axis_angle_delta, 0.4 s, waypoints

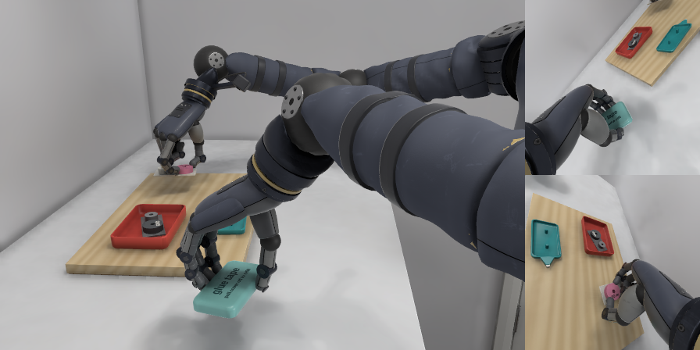R 656 -294 61, 0 0 -100, 68 74 0, 16, tips 17 25 107, 18 67 107, 6 44 67, -9 40 59, -21 40 54. L 533 124 79, -1 0 -100, -91 42 1, 44, tips 15 -18 124, 21 -77 125, 4 -77 125, -13 -77 122, -28 -72 109. Base. Camera 501 610 372, 0 -94 -34, -100 1 -3

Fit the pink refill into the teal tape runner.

right position: -1.8 3.0 0.0; rotation: 0.01 -0.01 -1.00 16.8; gripper: 0.1; thumb: 0.1 0.9 -0.3; index: 0.2 -1.0 -0.4; middle: 0.0 0.0 -0.3; ring: 0.0 0.1 -0.2; little: 0.0 0.1 -0.2
left position: 0.0 0.0 0.0; gripper: 2.9; thumb: 0.1 -3.1 -0.9; index: -0.1 1.8 -0.4; middle: 0.0 1.0 -0.2; ring: 0.0 0.4 -0.1; little: 0.0 0.0 0.0
base: 0.0 0.0 0.0
